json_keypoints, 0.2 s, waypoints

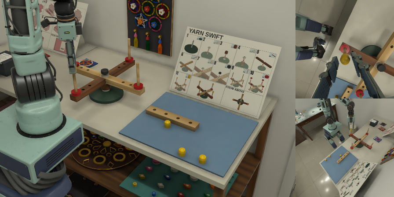R 328 126 1006, 1 0 -100, 78 63 1, 39. Base. Camera -554 -721 1610, 73 43 -54, 50 -86 0
{"arm": {"points": [326.3, 125.9, 1126.2, 305.0, 107.9, 1005.9, 350.7, 144.6, 1006.6]}, "base": [0.0, 0.0, 0.000]}

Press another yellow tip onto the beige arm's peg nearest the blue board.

{"arm": {"points": [326.4, 123.8, 1144.7, 305.0, 105.7, 1024.4, 350.7, 142.4, 1025.0]}, "base": [-0.2, 0.1, 0.000]}
